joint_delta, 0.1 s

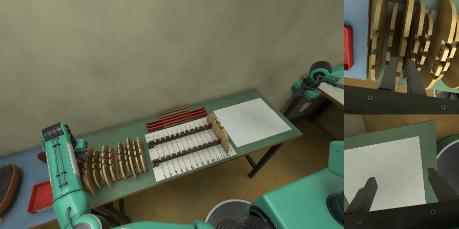R joints 132 71 -124 113 -76 91 -52, 493 -410 981, 0 0 -100, -100 1 0, 82. L joints 107 71 -102 59 92 -96 -13, 569 723 958, 0 0 -100, -1 -100 0, 16. Torso joints 528. Base. Camera 106 392 1646, 63 -17 -76, -31 -95 -5

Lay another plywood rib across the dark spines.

L487507494506509519500499 B500500500
